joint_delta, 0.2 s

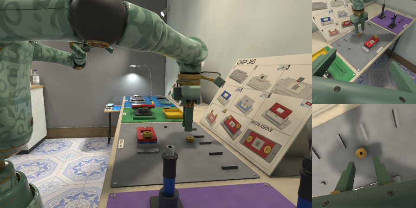R joints 101 48 -97 75 -119 99 25, 596 -348 55, -1 0 -100, -47 -88 0, 37. L joints 86 37 -54 142 88 -80 -133, 399 -8 280, 38 -78 -50, -93 -31 -21, 110. Torso joints 236. Camera 266 -801 220, 44 88 -18, 90 -44 2

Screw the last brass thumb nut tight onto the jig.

R490482496464510478414500
